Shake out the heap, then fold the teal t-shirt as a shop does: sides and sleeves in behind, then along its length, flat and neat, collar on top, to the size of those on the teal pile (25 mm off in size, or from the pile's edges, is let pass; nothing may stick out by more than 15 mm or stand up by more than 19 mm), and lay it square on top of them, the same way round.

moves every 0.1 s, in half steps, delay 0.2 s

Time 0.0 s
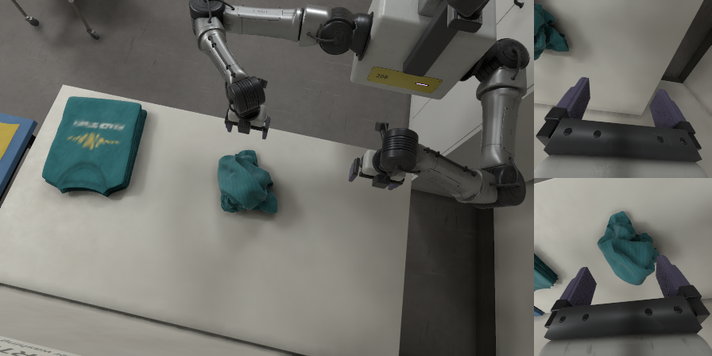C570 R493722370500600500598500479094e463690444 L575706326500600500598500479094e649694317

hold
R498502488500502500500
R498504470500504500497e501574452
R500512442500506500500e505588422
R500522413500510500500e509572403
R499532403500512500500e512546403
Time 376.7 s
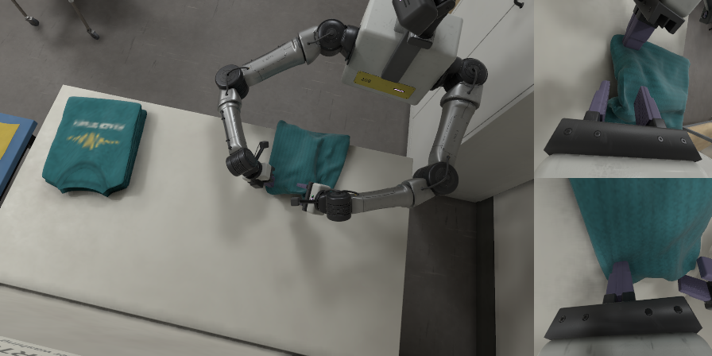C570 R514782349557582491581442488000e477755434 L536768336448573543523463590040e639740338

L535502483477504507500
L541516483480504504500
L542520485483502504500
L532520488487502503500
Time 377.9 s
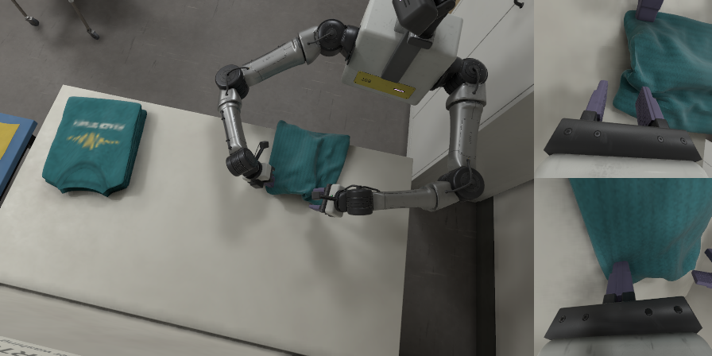C570 R514782349557582491581442488000e477755434 L549770330443579525529490595045e655738333

L503526500496514501500
L503522500497512503500
L501514502497508503500
L501510502497506500500
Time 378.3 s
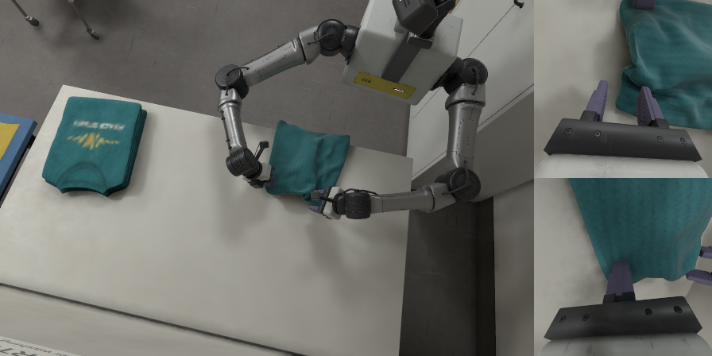C570 R514782349557582491581442488000e477755434 L550774330445579529538493592045e655741333

L500506500
L500506500500500500500
L500510500
L500514500498500501500
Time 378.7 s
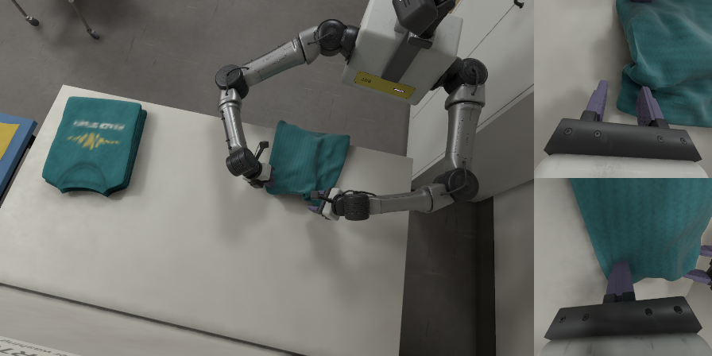C570 R514782349557582491581442488000e477755434 L550776330446579529541494591045e654742334

L500514500
L500512500
L500512500
L498512501
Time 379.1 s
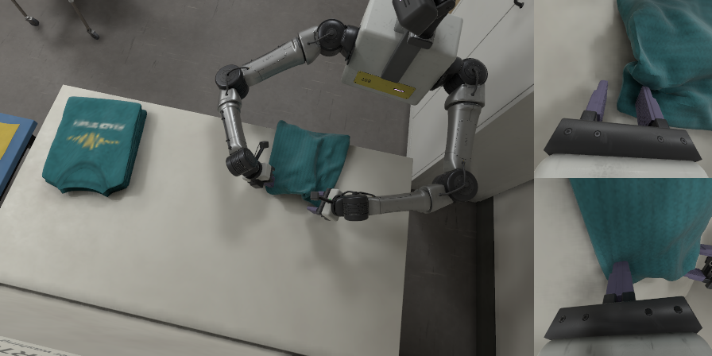C570 R514782349557582491581442488000e477755434 L550779330445579529541495591045e655744334

L500508503498500501500
L501506502
hold
hold
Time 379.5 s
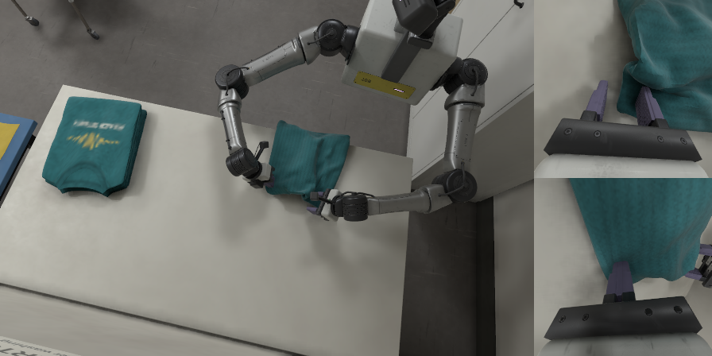C570 R514782349557582491581442488000e477755434 L550780330445578528541496591045e655745334

hold
L503506500
L506506500499498498500
L510506499499496498500
L514506498500496500500
L519506497500496500500
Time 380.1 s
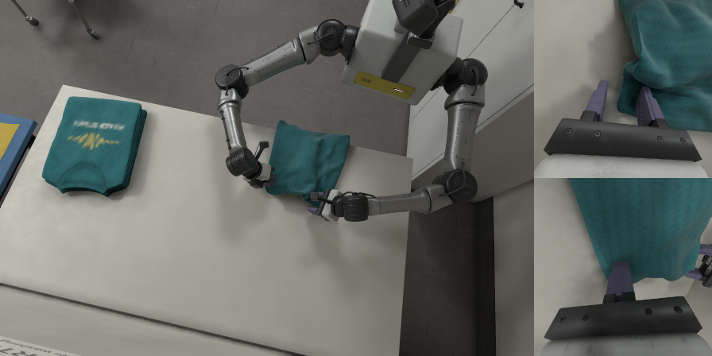C570 R514782349557582491581442488000e477755434 L550780330445579528541496591045e655745334

L519506497499494498500
L519506497497494500500
L519506497
L519506497500496500500
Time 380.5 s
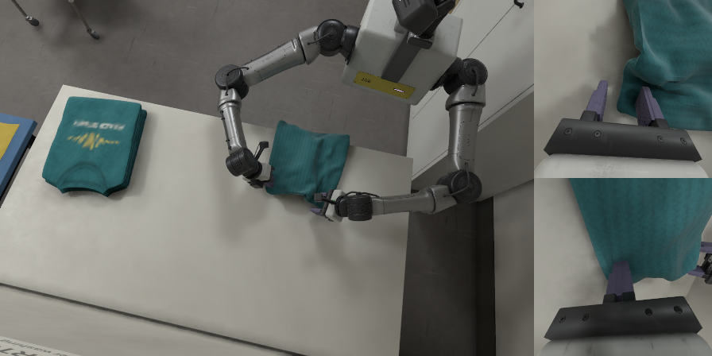C570 R514782349557582491581442488000e477755434 L553780329444579526537496593045e659745333

L517506499500494500500
L517506499
L517506499499496498500
L517506499499494498500
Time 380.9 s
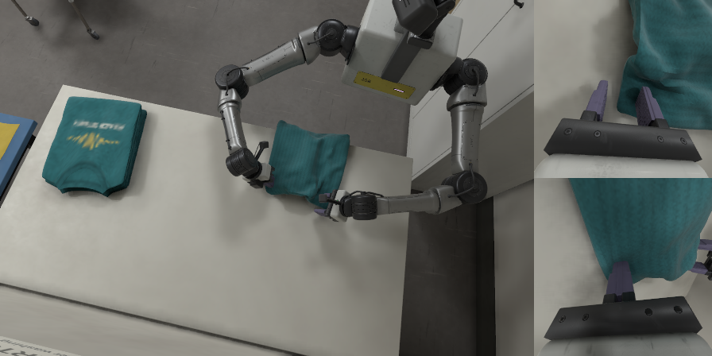C570 R514782349557582491581442488000e477755434 L556780328442578524534497594045e663745333

L517506499499494498500
L519506497500496500500
L516506497500496500500
L514506498499496498500
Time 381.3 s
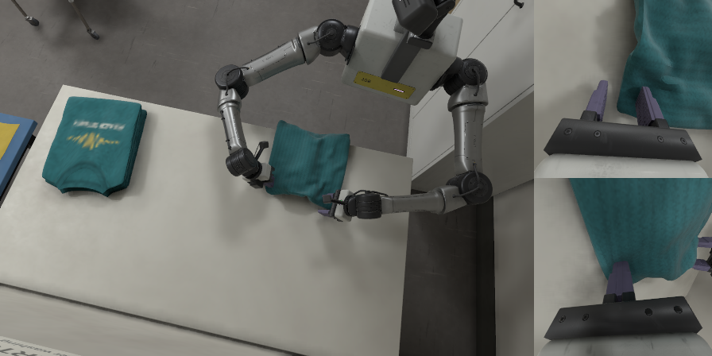C570 R514782349557582491581442488000e477755434 L559780328442579521530497595045e666744332

L514506498499496498500
hold
L508506501499498498500
hold
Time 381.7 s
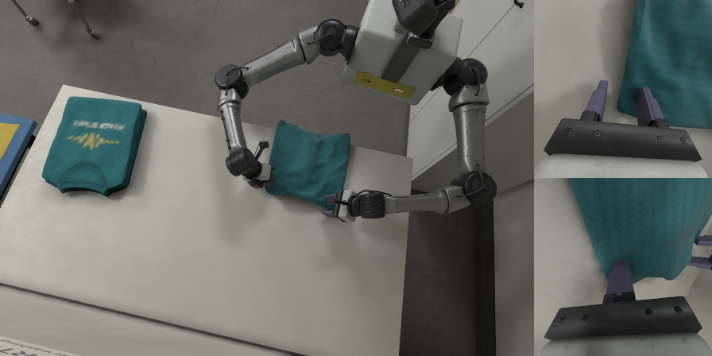C570 R514782349557582491581442488000e477755434 L561780327441579519527497596045e669744332

hold
L503506500500500500500
hold
hold
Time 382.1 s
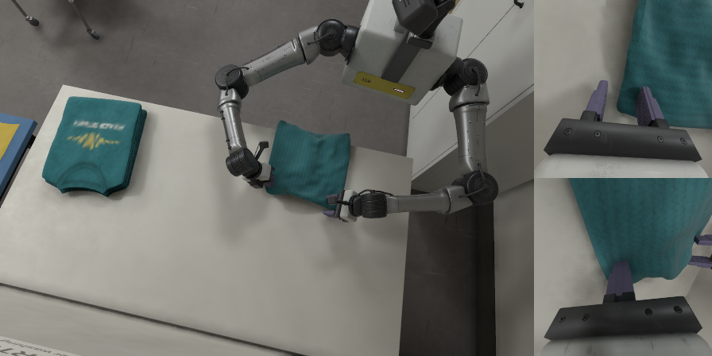C570 R514782349557582491581442488000e477755434 L562780327441579519526497596045e670744332

L504506502
L508506501
L511506501499498498500
L514506498
L516506497500496500500
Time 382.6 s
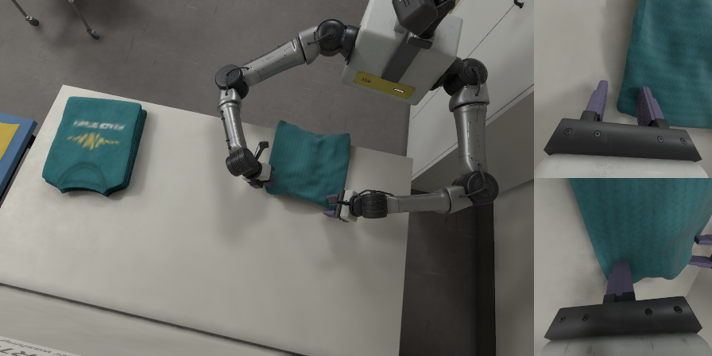C570 R514782349557582491581442488000e477755434 L563780327441578519526497596045e671744332

L517504499
L516504500500496497500
L514506498
L513504497500498500500
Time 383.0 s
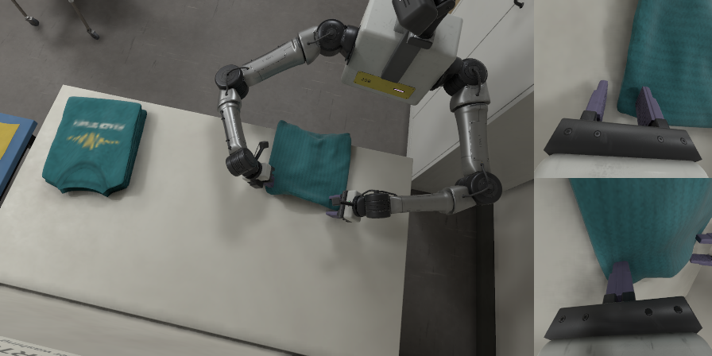C570 R514782349557582491581442488000e477755434 L565780326440578518524496597045e674744332

L514504498500498500500
hold
L506504500
hold
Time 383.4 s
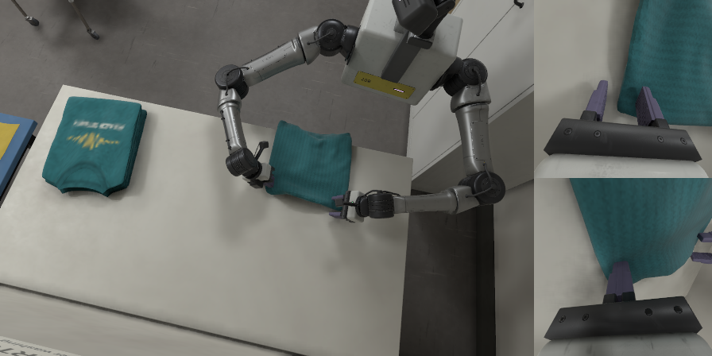C570 R514782349557582491581442488000e477755434 L568780326440578517522496597045e676744332

hold
hold
hold
L500506500509500498500
L500506500515500495496
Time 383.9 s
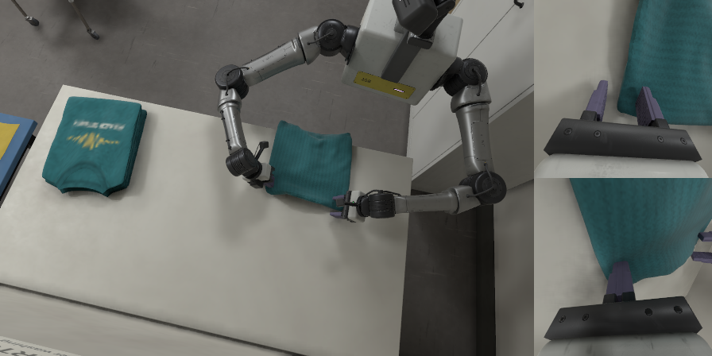C570 R514782349557582491581442488000e477755434 L568780326440579517522496598045e676744332

L500504503513500497500
L501504504507500499492
L501504504504500499500
L503502503503500497494
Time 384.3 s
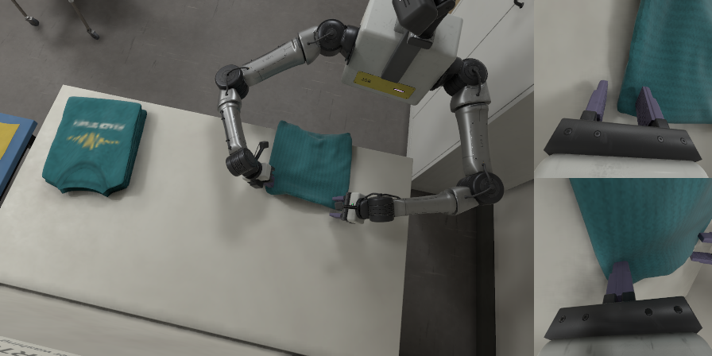C570 R514782349557582491581442488000e477755434 L568781326442578523521488597045e675745332

L503502503
L503504503502500499495
L503504503503500500500
L503502503504500499496
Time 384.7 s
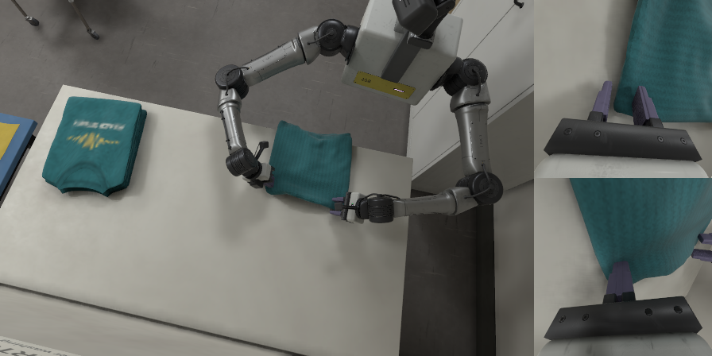C570 R514782349557582491581442488000e477755434 L568781327443578525521485597034e675745332

L502502506504500499500
L501502504506500498496
L501502504506500498500
L503502503507500499495
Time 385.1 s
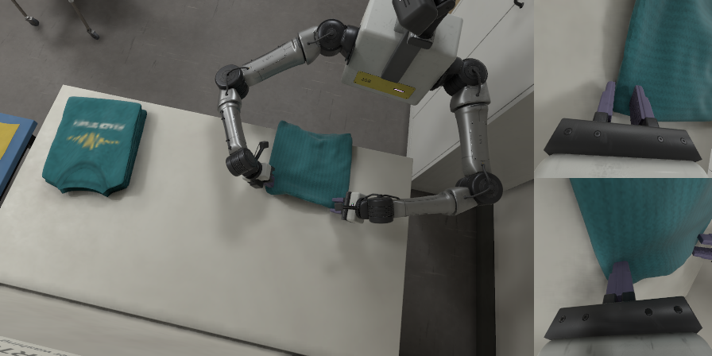C570 R514782349557582491581442488000e477755434 L568781328443577527521482596026e675745332

L502502506507500499500
L502504506506500498495
L501504504506500498500
L501504504507500499495
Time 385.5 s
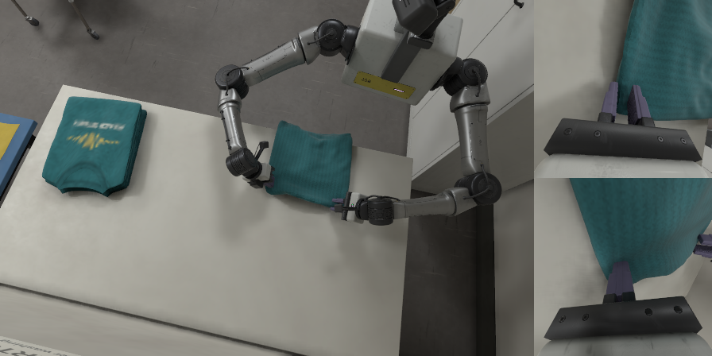C570 R514782349557582491581442488000e477755434 L568780328444577531521477595019e674746332

L502504506507500499500
L502504506506500498495
L502504506506500498500
L502506506506500498500
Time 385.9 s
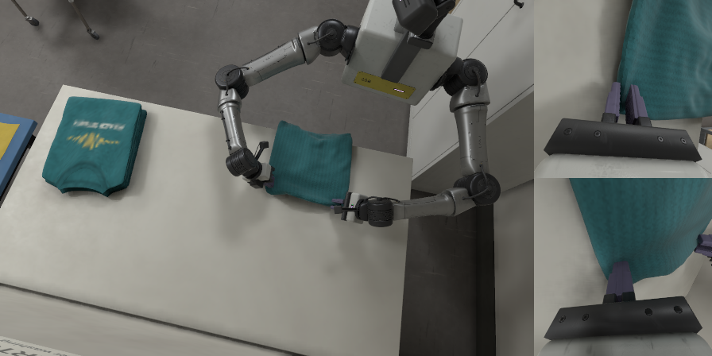C570 R514782349557582491581442488000e477755434 L568780329444575534521473594013e674747332

L501506504504500499500
hold
L501506504502500499500
L501504504502500499495
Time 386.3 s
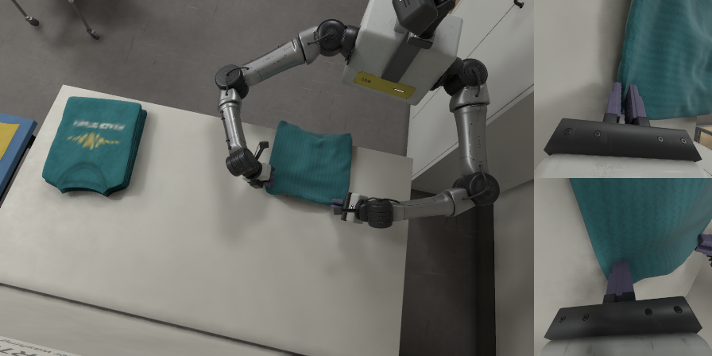C570 R514782349557582491581442488000e477755434 L569780329445575537521469593010e673747332

hold
hold
hold
L501506502
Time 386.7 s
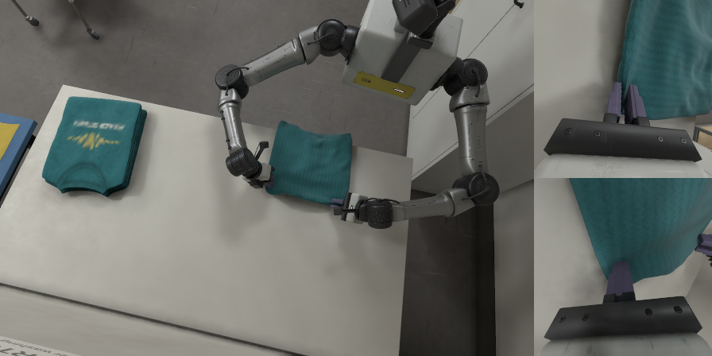C570 R514782349557582491581442488000e477755434 L569780330445575538520468593010e673747332

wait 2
R496484501501500502514
R492466499500498503500
R492462497499490508500
R495470494499482517519
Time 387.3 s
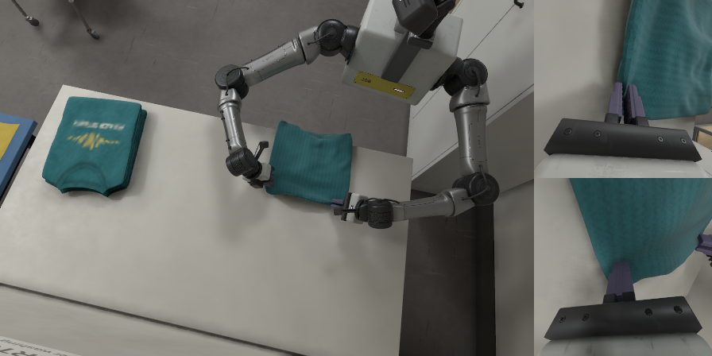C570 R514781349557582492581443488000e477754433 L569780330445575538520468593008e673747332

R498478494498476523500
R498482494497472524518 L501504502
R498486494497472524500
R499488493497474524505e506476474
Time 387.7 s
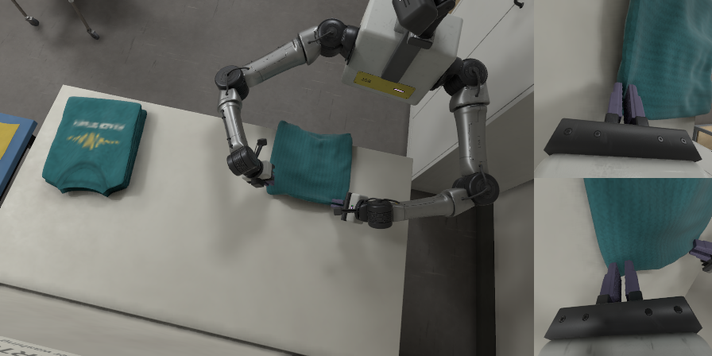C570 R512774348548588497588452499015e478750429 L569780330445575538520468593008e673747332

R499492493498474525500
R499494493498472525505
R499496493497472524500
R499498493497472524500 L500504503
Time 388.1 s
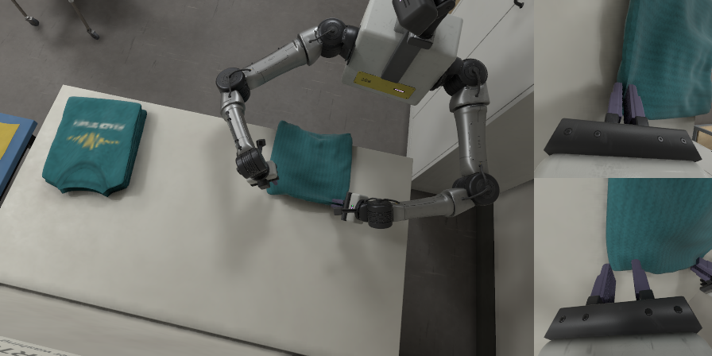C570 R512772347534594502593466516028e479746423 L569780330445575538520468593007e673747332

R500498494500472521500 L500504503
R500500494506472519504e509474477
R499500496509470516500e509468477
R499500496509468516500e510466475
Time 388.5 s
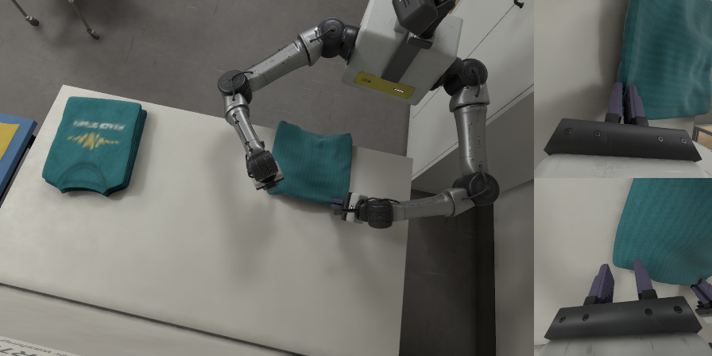C570 R512771345514599506591485538033e481743418 L569780330445575538520468593007e673747332

R499500496510468515500e510464478
R499500496510468515500e512462477 L501504502
R500498494510468515500e512460480
R500500494510468515503e513460478 Le502494499
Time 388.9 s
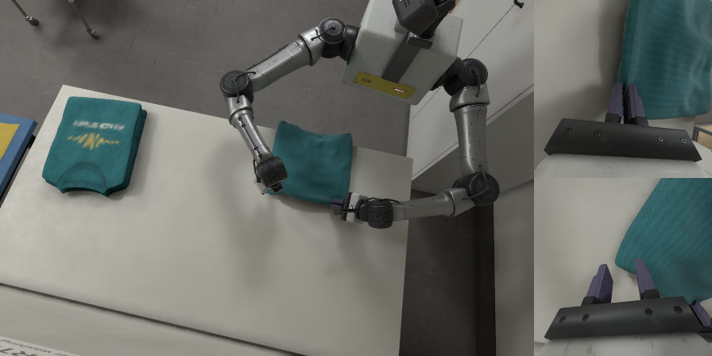C570 R511771344500599514581492557037e483736413 L569780330445575538520468593007e673747332

R500500494510468515500e514464480 L500502503e502494499
R500498494509470513504e516464479
R500500494509470513500e516464481
R500498494510468515500e519464479
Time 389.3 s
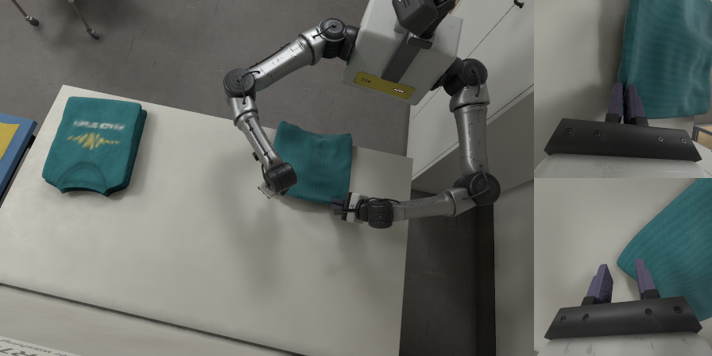C570 R511771343487597520568495573037e486728409 L569780330445575538520468593007e673746332

R499498493510468515500e520460480
R499500493510468515500e518464484
R500498494510468515500 L500502500
R500500494510468515504
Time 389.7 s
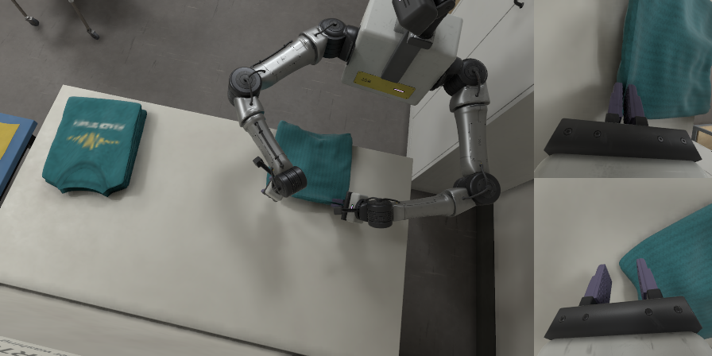C570 R511771341470593521548495588041e490720404 L569780330445575538520468593007e673746332

R502500493510470515500
R502498493510470515500e518478484
R502498493509472513500
R500498494506476510500 L498502501
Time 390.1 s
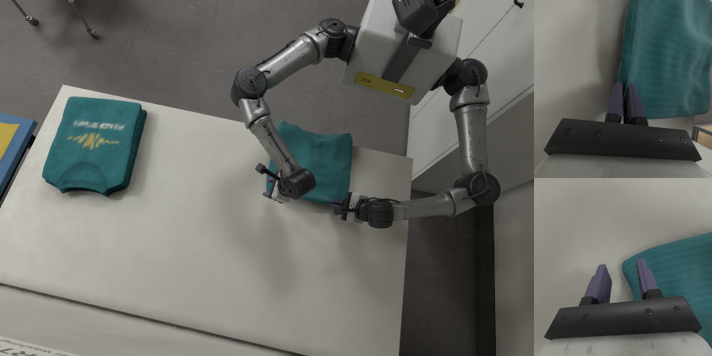C570 R511771339455587520527492596041e493716401 L569780330445575538520468593007e673746332

R500500497506482508500
R500500497504488505500
hold
hold
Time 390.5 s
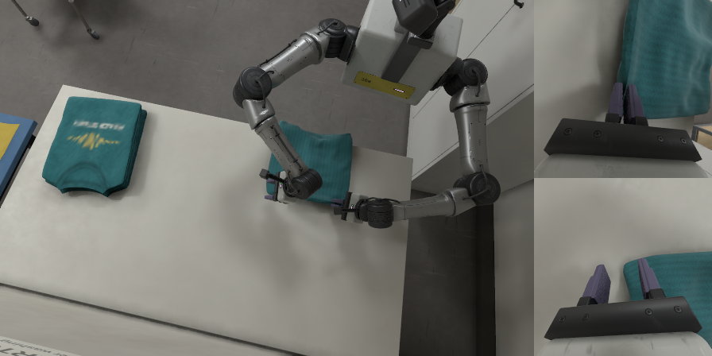C570 R511770338445582515510488599045e496713399 L569780330445575538520468593007e673746332

hold
R500508503
R500516503
R498524504503502500500
R497528503
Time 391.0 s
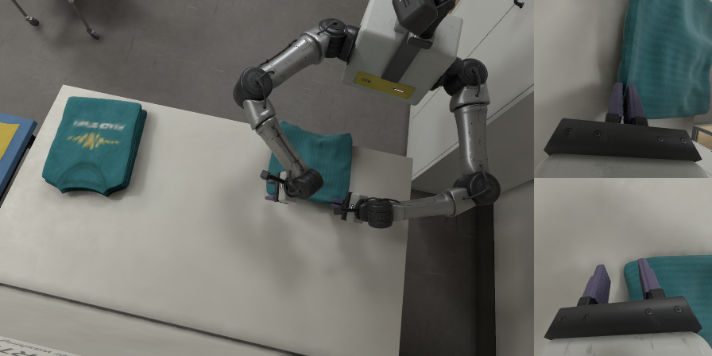C570 R511771338444581514508488599045e496714399 L569780330445575538520468593007e673746332

R498524501
R498514501500502500500
R498508501
R500506500
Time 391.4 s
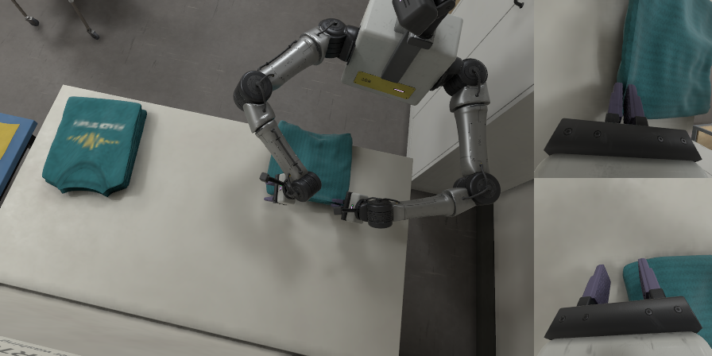C570 R511776338444581516509487599045e496716398 L569780330445575538520468593007e673746332

R500508500
R501510502
R501512502
R500512500
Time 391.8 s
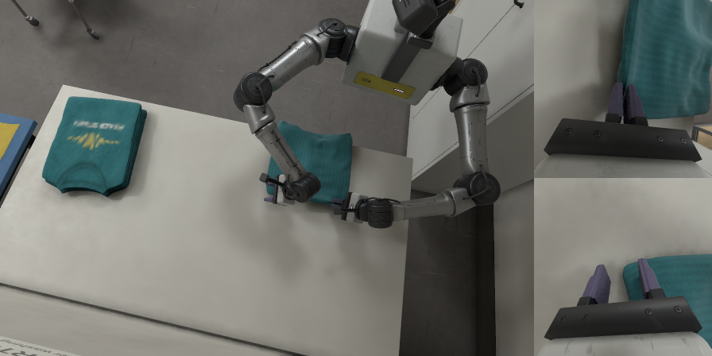C570 R511778338444581516509486599045e496717398 L569780330445575538520468593007e673746332

R500512500
R500510500e503498497
R500508500
R498504501500500500497
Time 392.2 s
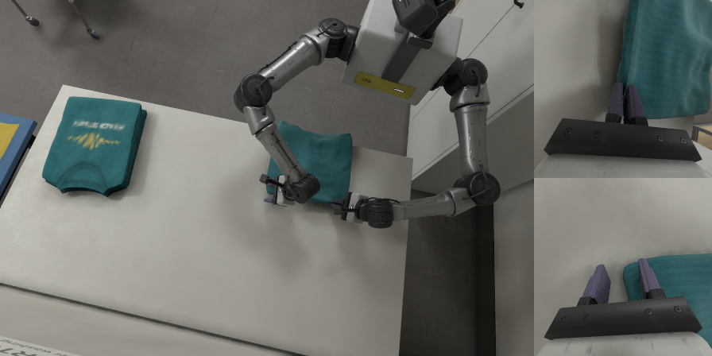C570 R511780339444581516509487599045e496719398 L569780330445575538520468593007e673746332

R498504504503500500507
R498502504504500499490
R501502504504500499500
R501502504503500500492
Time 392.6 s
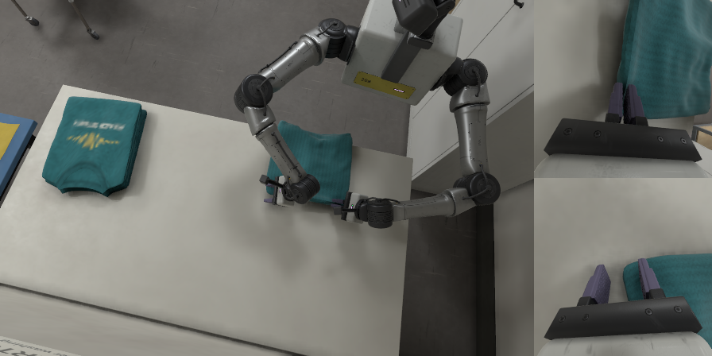C570 R511781339444581517509486599045e497718397 L569780330445575538520468593007e673746332

R501502504503500500500
R500502506504500499493
R500502506504500499500
R501502504504500499496
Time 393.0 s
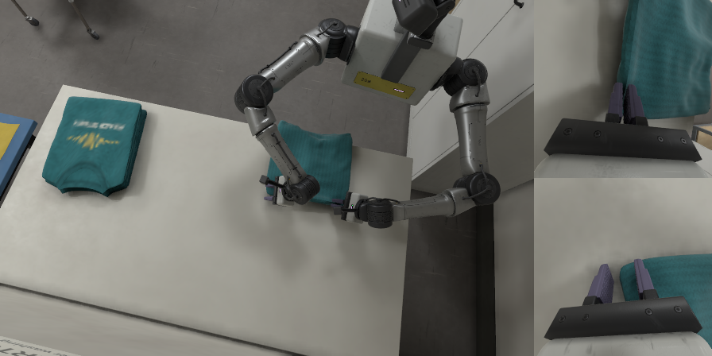C570 R511781339444581519509483598035e497719397 L569780330445575538520468593007e673746332

R501502504506500500500
R498502504506500500495
R498502504507500499500
R501502504507500499496
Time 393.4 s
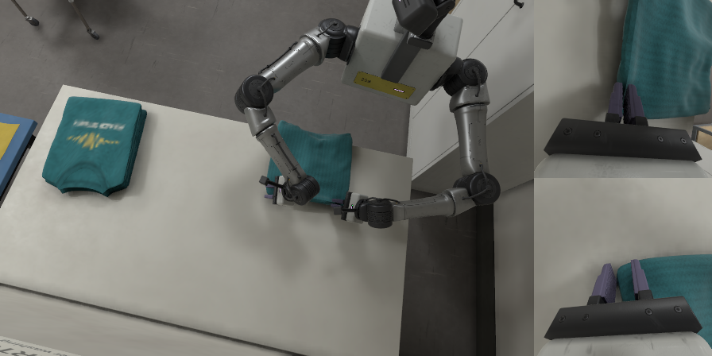C570 R511781340445580522509479597026e497719397 L569780330445575538520468593007e673746332

R501502504507500499500
R501502504506500500495
R501502504506500500500 L501502502
R501504504507500499495
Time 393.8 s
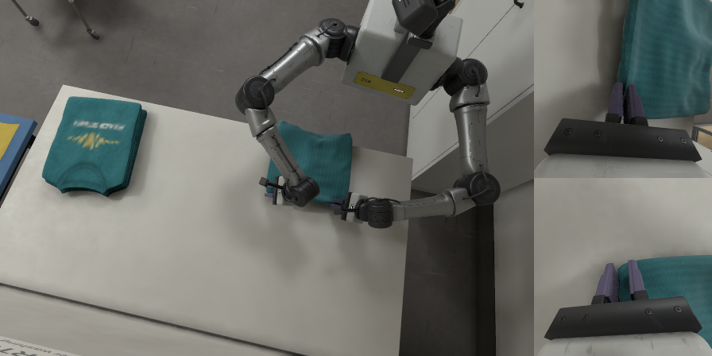C570 R511781341445579527509474596019e498719396 L569780330445575538520468593007e673746332

R501504504507500499500e506496495
R501504504507500499496e509492492
R501504504507500499500e506492498
R501504507
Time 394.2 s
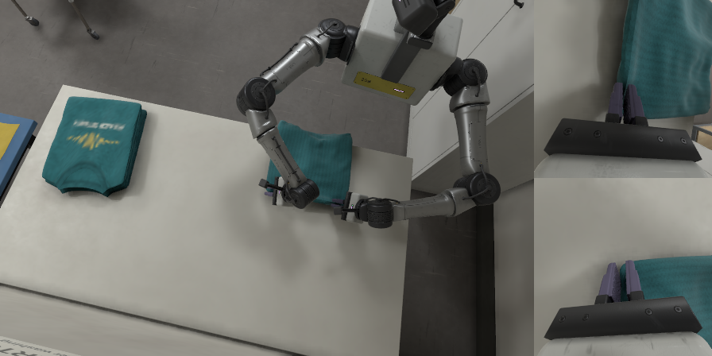C570 R511781341445578530509470595012e499719395 L569780330445575538520468593007e673746332

R502504506503500500500
R501504504503500500497
hold
R501504502500500500495
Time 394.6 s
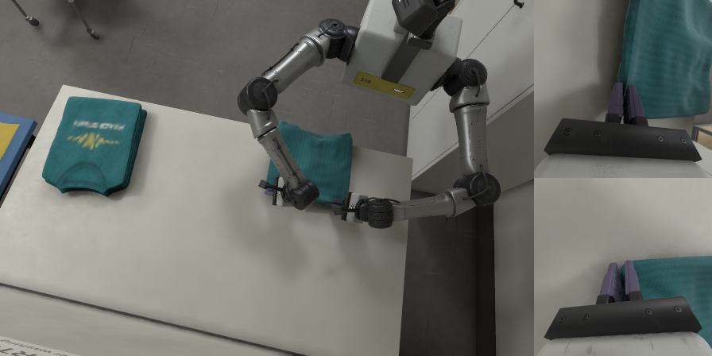C570 R511781342445577533509466594010e500718395 L569780330445575538520468593007e673746332

hold
hold
R501506502
hold
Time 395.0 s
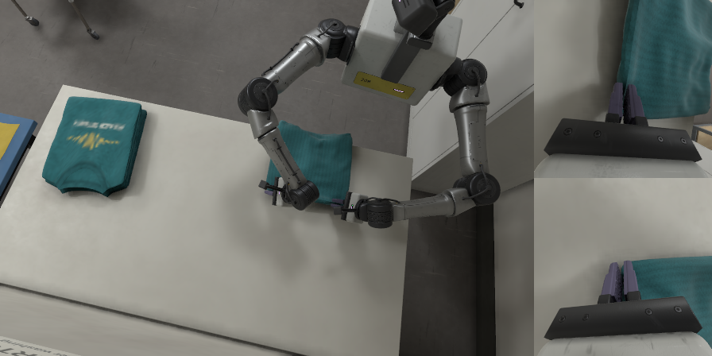C570 R511781342445577534509466593007e500718394 L569780330445575538520468593007e673746332

hold
R501504502 L501498502
R501502502499502498500 L502494499
R500496503497506500500 L502488496
R498492501497508500500e503484500 L500482494
R499490498497510500500e507480496 L501480492502500499490
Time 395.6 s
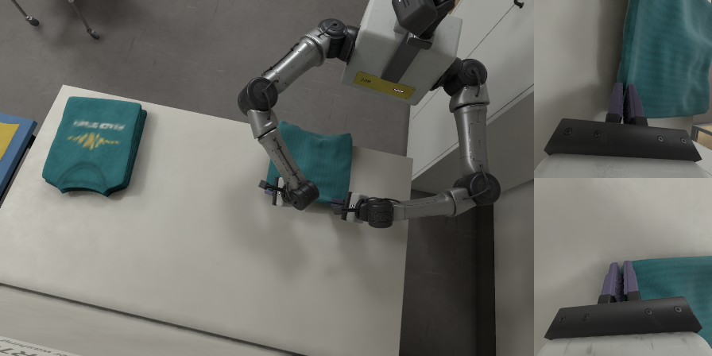C570 R511781342446577534510466593007e500718395 L569779330445575538520468593006e673746332

R499488496497510500500e507482496 L501480489
R499486496499510498500e506486498 L500482487
R498484494500508500500e504492499 L497482487
R496484493e503498497 L497484484
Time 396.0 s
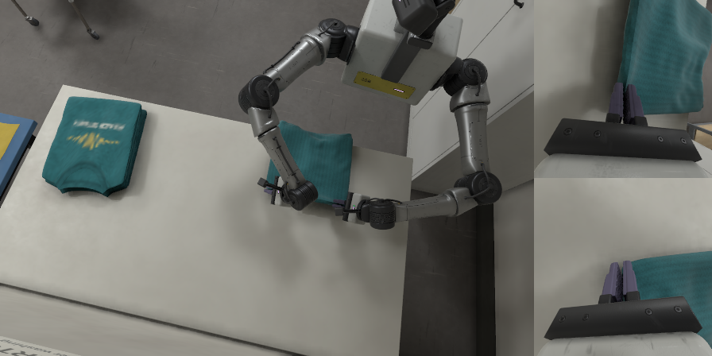C570 R511779342448578536516467593006e501715394 L569775328446575538520467592005e673744332

R497484490500502500500e505496496 L497484481
R495484485e509490495 L496484480
R496482483e512494490 L496486480502498499500
R495480478 L496486480
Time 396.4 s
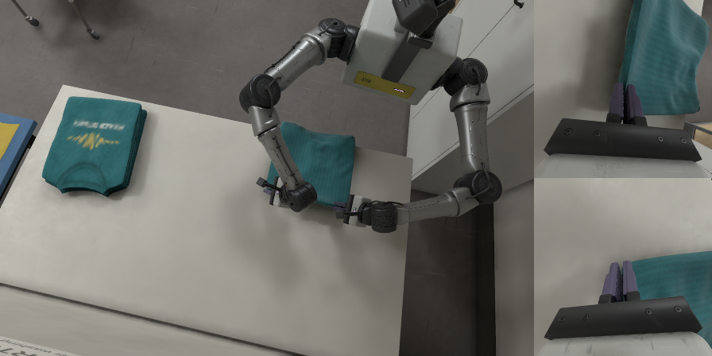C570 R510775341450578538519467593006e502713394 L568772325446575538520468592005e671742332

R493482477 L497486479
R493482477503500500500 L496488480
R495482475 L497488481
R495484475 L497488481498500501500
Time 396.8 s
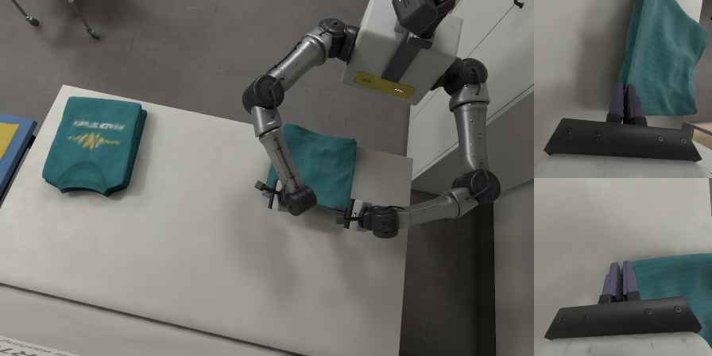C570 R509771336450578538520467592006e504712392 L567769320446575538519467592005e669740331

R493484477498500501500 L496486480
R495486478496500501500 L496488480497500500500
R495486478 L494488481496500501500
R493486477496500501500 L496488480496500501500
